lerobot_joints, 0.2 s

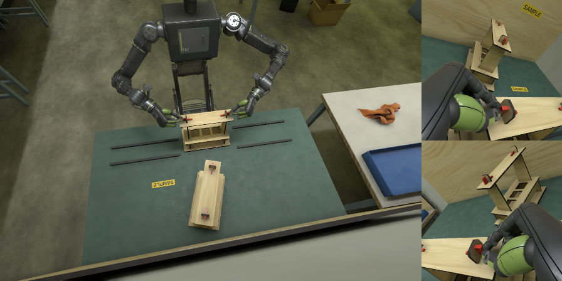R joints 27 44 -17 111 76 -51 54, 511 -138 236, 3 90 -43, 100 -4 0, 0, tips 14 38 123, 18 49 124, 6 44 68, -10 41 61, -21 40 55. L joints 52 59 -55 108 92 -29 53, 519 116 236, -3 -90 -44, -100 3 0, 0, tips 13 -40 124, 18 -50 125, 6 -44 70, -10 -41 62, -21 -39 56. Torso joints 440. Base. Camera 1043 -130 1050, -43 12 -89, 20 98 4
{"right_j1.pos": 26.7, "right_j2.pos": 43.8, "right_j3.pos": -16.5, "right_j4.pos": 111.5, "right_j5.pos": 76.5, "right_j6.pos": -51.1, "right_j7.pos": 53.6, "right_grip.pos": 0, "right_thumb_x.pos": 14.4, "right_thumb_y.pos": 38.1, "right_thumb_z.pos": 123.3, "right_index_x.pos": 18.1, "right_index_y.pos": 48.9, "right_index_z.pos": 124.4, "right_middle_x.pos": 6.4, "right_middle_y.pos": 43.8, "right_middle_z.pos": 68.1, "right_ring_x.pos": -9.7, "right_ring_y.pos": 41.1, "right_ring_z.pos": 60.9, "right_little_x.pos": -21.4, "right_little_y.pos": 40.2, "right_little_z.pos": 55.1, "left_j1.pos": 52.5, "left_j2.pos": 58.7, "left_j3.pos": -55.0, "left_j4.pos": 107.5, "left_j5.pos": 92.3, "left_j6.pos": -29.0, "left_j7.pos": 52.9, "left_grip.pos": 0, "left_thumb_x.pos": 13.1, "left_thumb_y.pos": -40.2, "left_thumb_z.pos": 124.2, "left_index_x.pos": 17.7, "left_index_y.pos": -49.9, "left_index_z.pos": 125.3, "left_middle_x.pos": 6.3, "left_middle_y.pos": -43.6, "left_middle_z.pos": 70.0, "left_ring_x.pos": -9.7, "left_ring_y.pos": -40.6, "left_ring_z.pos": 61.8, "left_little_x.pos": -21.1, "left_little_y.pos": -39.5, "left_little_z.pos": 56.0, "t1.pos": 439.8, "forward.pos": 0.0, "left.pos": 0.0, "turn_left.pos": 0.0}

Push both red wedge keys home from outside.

{"right_j1.pos": 26.9, "right_j2.pos": 43.3, "right_j3.pos": -17.2, "right_j4.pos": 111.6, "right_j5.pos": 76.1, "right_j6.pos": -51.1, "right_j7.pos": 53.9, "right_grip.pos": 0, "right_thumb_x.pos": 14.5, "right_thumb_y.pos": 42.2, "right_thumb_z.pos": 122.0, "right_index_x.pos": 18.4, "right_index_y.pos": 49.7, "right_index_z.pos": 124.8, "right_middle_x.pos": 6.4, "right_middle_y.pos": 43.8, "right_middle_z.pos": 68.0, "right_ring_x.pos": -9.8, "right_ring_y.pos": 40.8, "right_ring_z.pos": 61.2, "right_little_x.pos": -20.9, "right_little_y.pos": 39.4, "right_little_z.pos": 55.5, "left_j1.pos": 52.4, "left_j2.pos": 58.3, "left_j3.pos": -55.3, "left_j4.pos": 107.7, "left_j5.pos": 91.8, "left_j6.pos": -28.7, "left_j7.pos": 53.4, "left_grip.pos": 0, "left_thumb_x.pos": 15.4, "left_thumb_y.pos": -49.6, "left_thumb_z.pos": 121.4, "left_index_x.pos": 18.7, "left_index_y.pos": -41.2, "left_index_z.pos": 122.3, "left_middle_x.pos": 6.3, "left_middle_y.pos": -43.6, "left_middle_z.pos": 70.2, "left_ring_x.pos": -9.8, "left_ring_y.pos": -40.7, "left_ring_z.pos": 61.9, "left_little_x.pos": -20.8, "left_little_y.pos": -39.4, "left_little_z.pos": 56.1, "t1.pos": 439.7, "forward.pos": 0.0, "left.pos": 0.0, "turn_left.pos": 0.0}
